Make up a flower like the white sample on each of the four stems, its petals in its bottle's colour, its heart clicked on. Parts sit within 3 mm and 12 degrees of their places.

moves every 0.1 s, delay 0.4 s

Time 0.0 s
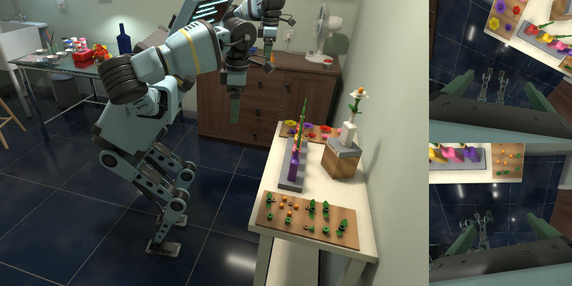C534 R517599435501600499491499400110e447567411 L553593538499600500491500400110e522564603

hold
R500497500 L500497500e504503499
R499490500e497488502 L499490500e509505498
R499482500e496479504 L499482500e510501496
R499475501500500499500e496474505 L499476500e506494494
R500473500e497473505 L499473500e500486493
R500475499e499475505 L500475500e497481495
R500478500e499477503 L501478500e496479498
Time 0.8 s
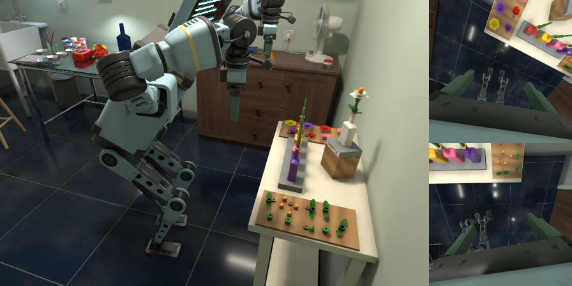C534 R517595435501600499491499400110e446562412 L553588538500600500491500400110e525565602

R501484500e500478501 L501485500e498481500
R502492500500500501500e500484500 L501492500e500488501
L501499500e501496501
hold
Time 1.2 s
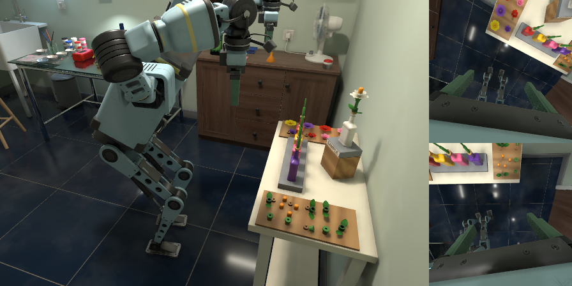C534 R517584435501600499491500400110e445551414 L553577538499600500491500400110e524558599

hold
hold
hold
B503498498
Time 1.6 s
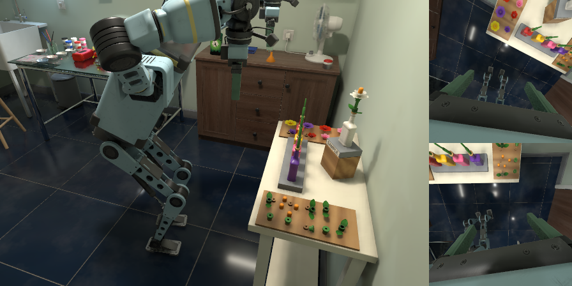C534 R517582435500600499491499400110e445547414 L553576538499600500491500400110e524555600

B512494492
B525488485
B537481478
B546476473
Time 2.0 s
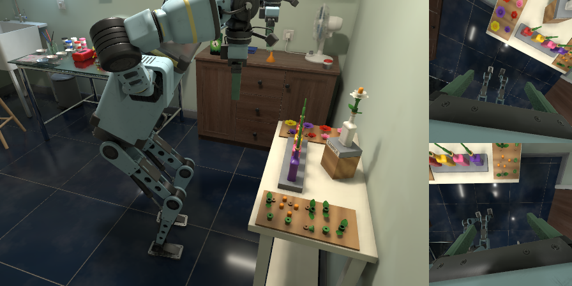C534 R517582435500600499491499400110e445547414 L553575537500600500491500400110e525555599

B552472469
B554471467
B554471467
B552473468
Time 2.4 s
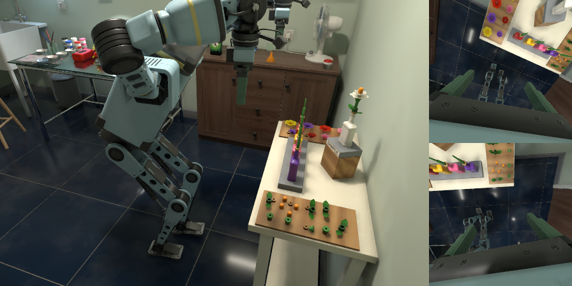C534 R524582421500600499485499401110e451547405 L566575521500600500485500401110e541555585

B545476472
B537481477
B526486484
B514493491
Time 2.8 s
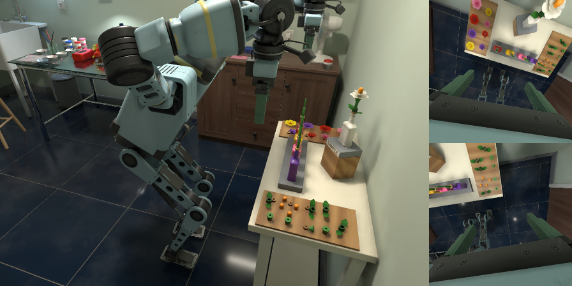C534 R533582397500600499475500403110e459547388 L585575493499600501475500403110e566555559

hold
hold
hold
hold
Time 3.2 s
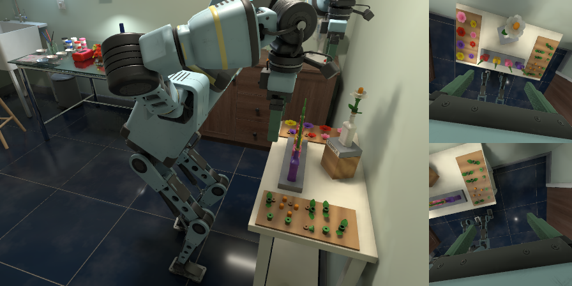C534 R537582384500600500470500405110e462547380 L594576477499600501470501405110e578555544

hold
hold
hold
hold
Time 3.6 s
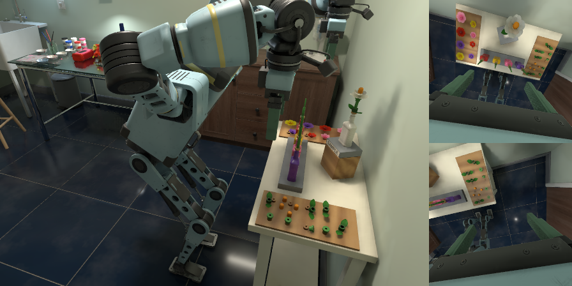C534 R536582385500600499470499405110e462547380 L593575478500600500470500405110e578555545

hold
hold
hold
R499500499
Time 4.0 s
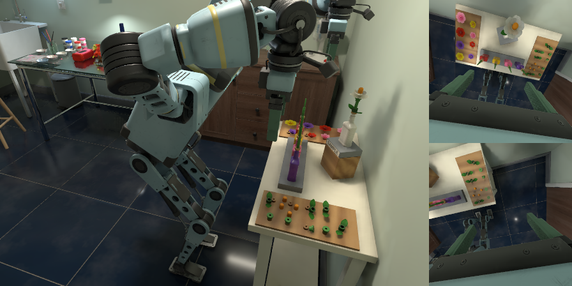C534 R537582385500600499470499405110e462547380 L593575478500600500470500405110e578555545

R498500498500501499500
R496500497501503499500
R494500495501503499500
R493499494501504498500
R491500493502505498500e488506498
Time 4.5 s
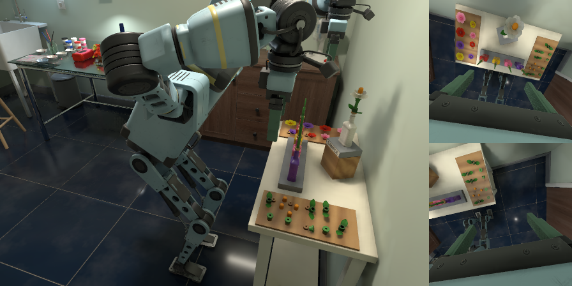C534 R537582385500600499470499405110e461548380 L593575478500600500470500405110e578555545

R490501492502506497500e486507498
R489501491502506497500e485509497
R488501491503506497500e486511496
R488503491504507497500e485514495
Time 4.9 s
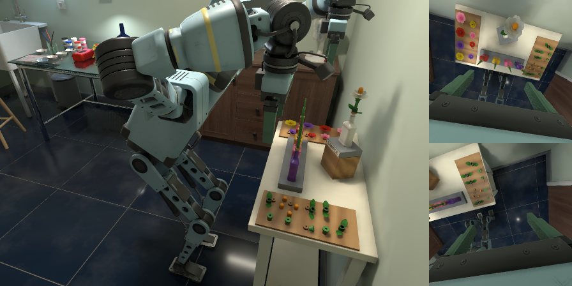C534 R534582382503600501465502407110e458550378 L593575478500600500470500405110e578555545

R488504491504507496500e485516495
R488505492504507496500e485518495
R488506493505507496500e486520494
R489507493506507496500e487522493
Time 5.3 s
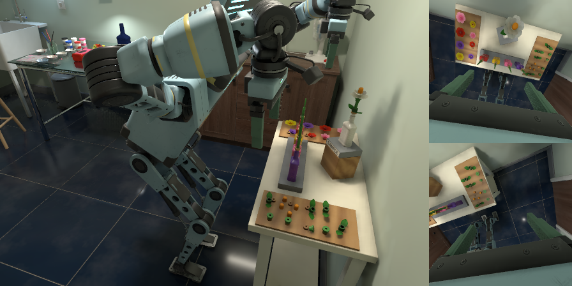C534 R529582378508600505456508410110e451555377 L593575478500600500470500405110e578555545

R491509494506507496500e489523493
R493510495506507496500
R496511498507506496500
R498511500507505497500
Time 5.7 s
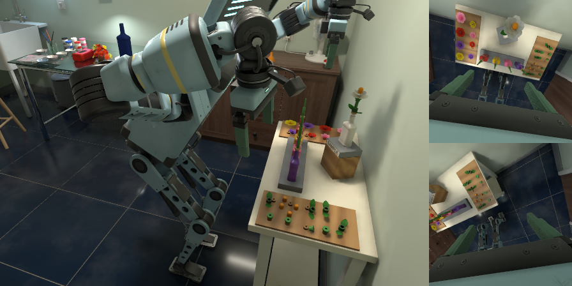C534 R524584375515598511448517416110e445564374 L593575478500600500470500405110e578555545

R500511501507504497500
R503510503507503497500e504527491
R507510506507502497500e508528490
R510510508506501497500e511525491
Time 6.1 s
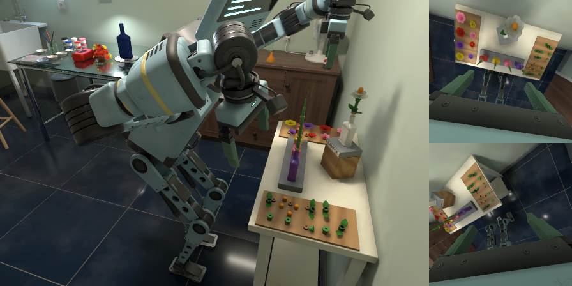C534 R521589373523596519441529424110e442575370 L593575478500600500470500405110e578555545

R512507510505500497500e515523491
R514505513505499498500e518522491
R516503516504498498500e521518492
R517502517503498499500e523517492
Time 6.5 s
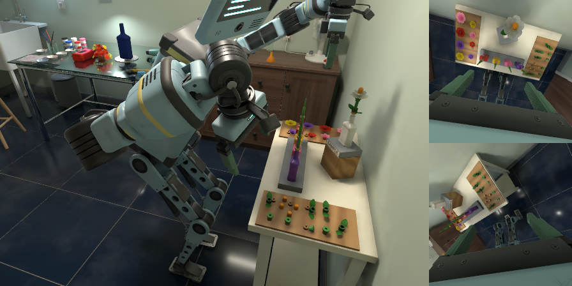C534 R523593375528592527440539430110e444586367 L593575478500600500470500405110e578555545

R518499519502497499500e526512493 Le500500501
R518497520501496499500e528508494
R520494524500496499500e530503495 Le500501500
R520494525499496500500e531500495
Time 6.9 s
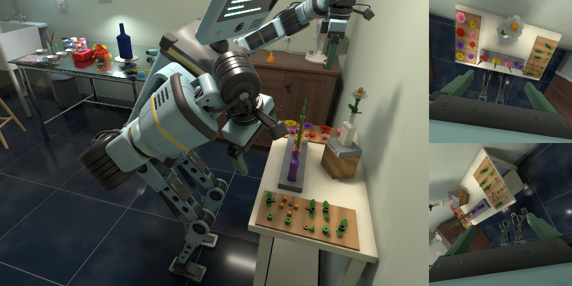C534 R529595381530589534442546432110e453595363 L593575478500600500470500405110e578555545

R519494524497495500500e529496498 Le500500499
R518496523496494501500e529492499 Le500500500
R518498523495494502500e529489500 Le500500501
R519501523494494503500e529487502 Le500500501
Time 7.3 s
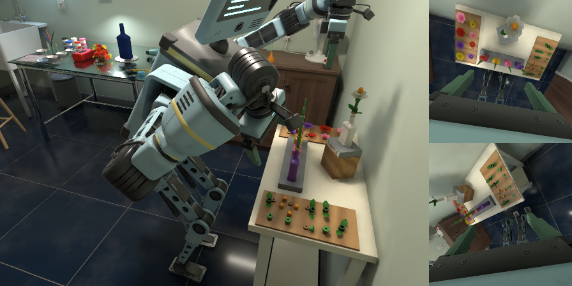C534 R537594390530588536446547430110e466597361 L593575478500600501470500405110e578555545

R519504521493493503500e526486503
R517508517492493503500e523486504
R514510515492493504500e521485505
R513511512492494505500e519487505
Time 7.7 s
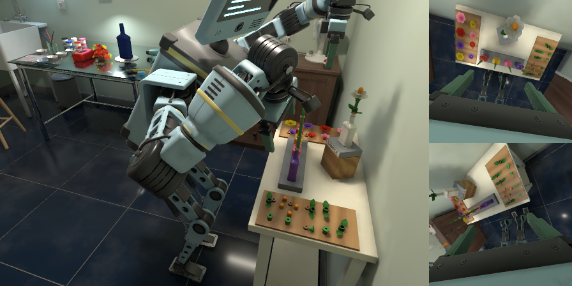C534 R545593400524591533451541423110e479592362 L593575478500600501470500405110e578555545

R512511510493494504500e516488505
R510511508493494504500e514488505
R509511506493495504500e514487506
R508511505493496504500e512487506
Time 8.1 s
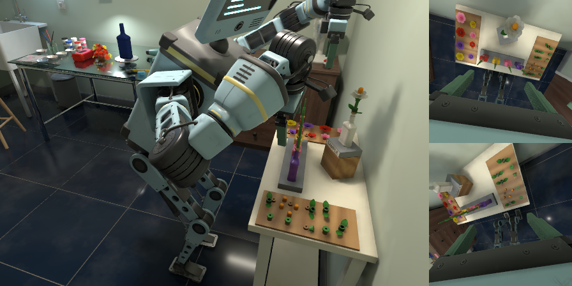C534 R551596407516596524458529414110e488586364 L593576478499600501470500405110e578555545

R507509504493496504500e510489505
R505508502494497503500e508489505
R504507501494497503500e506491504
R503506501495498502500e507491505
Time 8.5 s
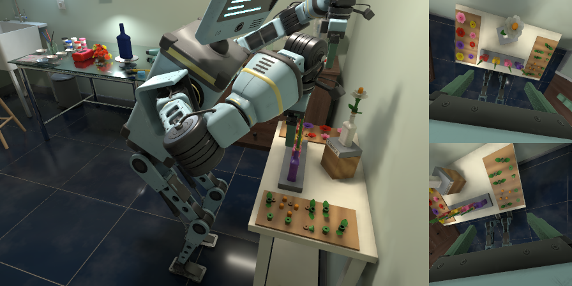C534 R556601411508599515463517408110e494581366 L593575478500600500470500405110e578555545

R503505501496498502500e505492504
R502504500496498502500e504494503
R502503499e503494503
R501502499498499501500
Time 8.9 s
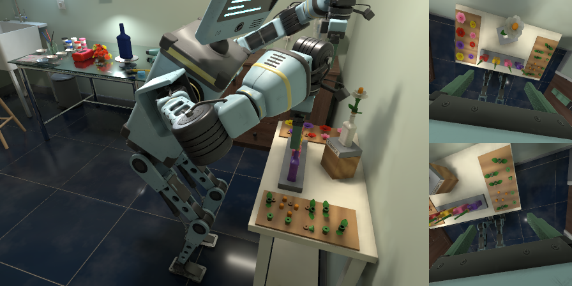C534 R558605412503600506468506406110e497576368 L593575478500600501470500405110e578555545

R501501500
hold
hold
L501503507e501497509
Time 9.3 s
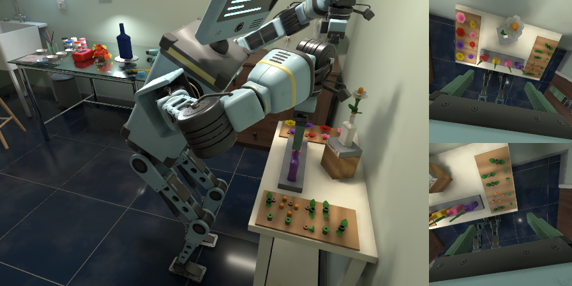C534 R559606412500600501469501405110e499574369 L593575478500600500470500405110e578555545

L501506515e503496520
L502510525e507501531
L503514533e511507538
L505518541e512512545
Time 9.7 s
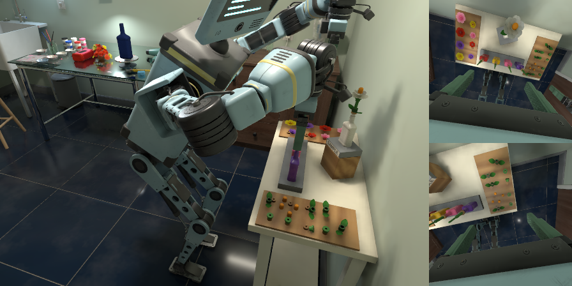C534 R559606412500600500470500405110e499574370 L593575478500600501470500405110e578554546

R500500500 L505519545e510514549
L505520547e507516549
L504520548e503516549
L504521548
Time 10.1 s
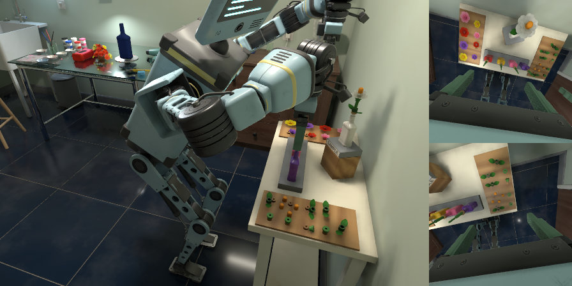C534 R559606412500600500470500405110e499574370 L594580490500600500470500405110e582557562

L505520548
L505520547
L504520547
L504520548e487518544
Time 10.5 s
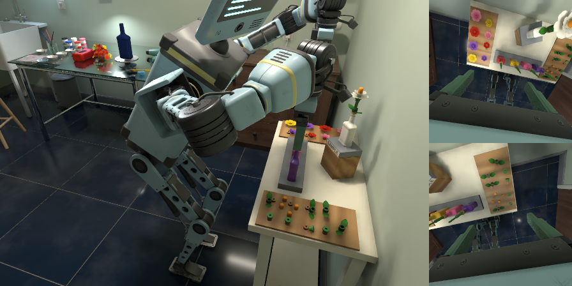C534 R559606412500600500470500405110e499574370 L596589510500600500470500405110e583564583

L505520547e484516542
L504517541500501500500
L503515534
L502511525
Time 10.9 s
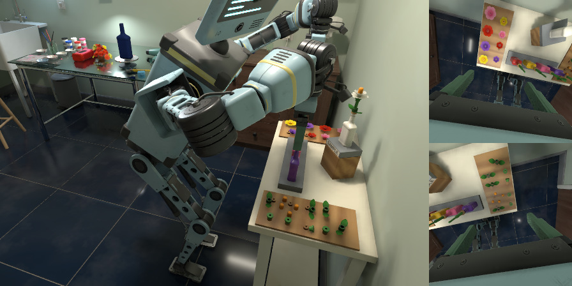C534 R559606412500600500470500405110e499574370 L597598530500600500470500405110e580572602

L501507516
L501503508
hold
L500500500
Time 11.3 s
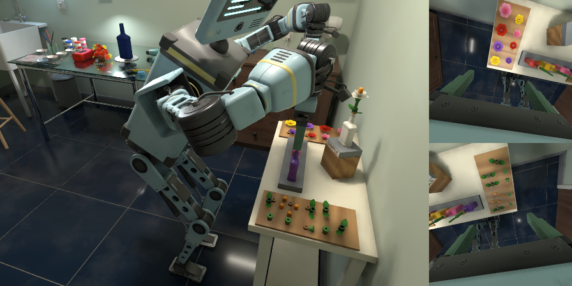C534 R559606412500600500470500405110e499574370 L599605547500600500469500405110e573579615

hold
R500501500500501500460 L500500500
R502504500499503500460
R504509499499506500460
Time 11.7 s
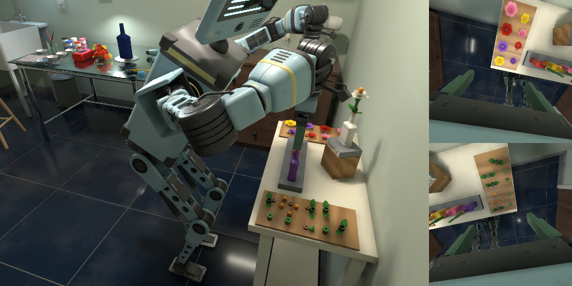C534 R559606412500600500470500405110e499574370 L599606550500600500469500405110e572580617

R508515499500510500460
R511520499500513500460
R513524499500516500471
R515526499500518500500
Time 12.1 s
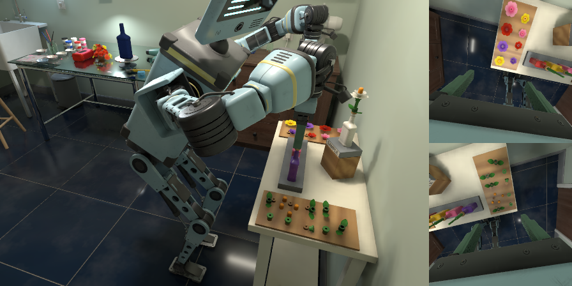C534 R560608412500600499465500406072e499574370 L599606550500600500469500405110e572580617

R515527499500519500500
R514527499500519499500
R515528499500519499500e508506502
R515527499500519500500e509504503
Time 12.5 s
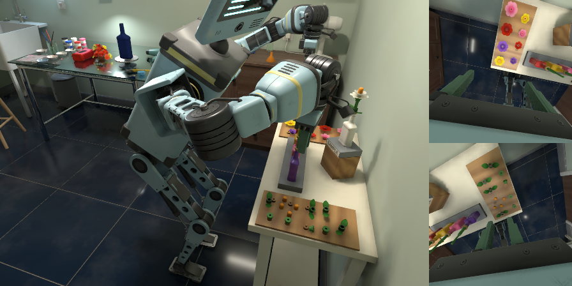C534 R565618411499600500445500417028e503578370 L599606550500600500469500405110e572580617

R515527499499519500500
R515527498499519499500
R514528498500519499500
R514527498500519499500
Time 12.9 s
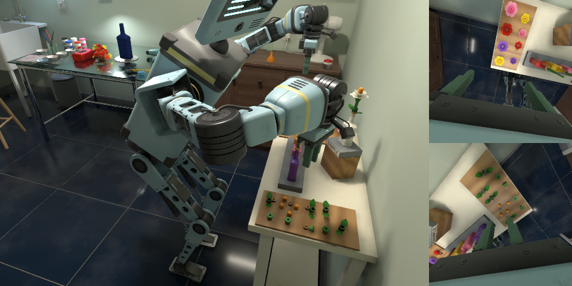C534 R572630411499600500423500436028e507580371 L599606550500600500469500405110e572580617

R515527499500518500500
R515527499500518500500
R515528499500519499500
R515527499499519499500e512508506
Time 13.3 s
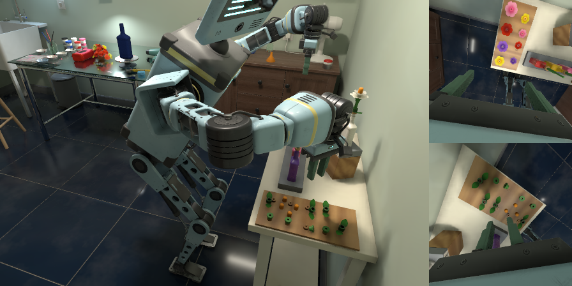C534 R578642410500600500408500460028e511585372 L599606550500600500469500405110e573580617

R515527499499519500500e512507507
R515526499500519499500
R513525499500517499500
R511521499500514500500
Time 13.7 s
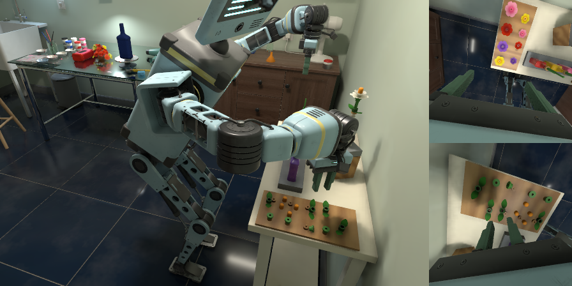C534 R584654410499600500401499487028e517589375 L599606550500600500469500405110e573580617

R508515499500510500500
R505510499500507499500
R503504500
R501501500
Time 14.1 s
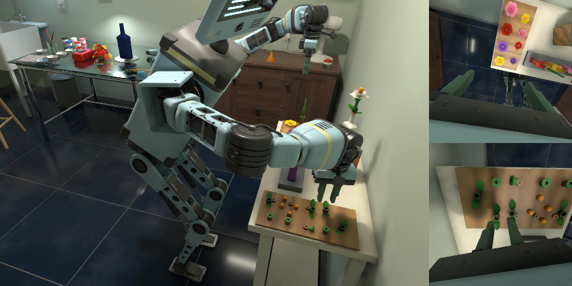C534 R590664410499600500401499512028e522594378 L599606550500600500469500405110e572580617

hold
hold
R500505501
R499509501
